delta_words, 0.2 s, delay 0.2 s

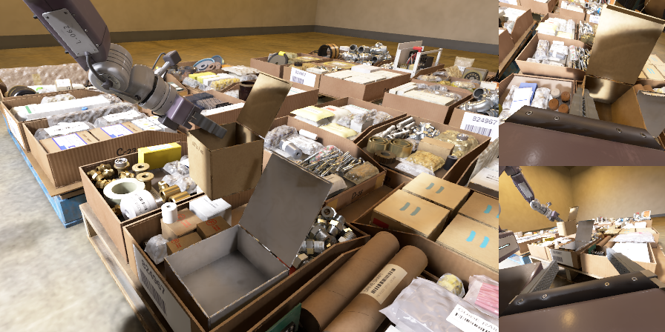R -76 343 2, 25 7 97, 96 -11 -24, 110. L -59 277 685, 69 59 42, 52 0 -85, 2. Camera 671, 2 47 88, 100 -4 0

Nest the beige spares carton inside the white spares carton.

R right 0 L left 34 up 2 near 32 tipnear 1 cw 18 open 1
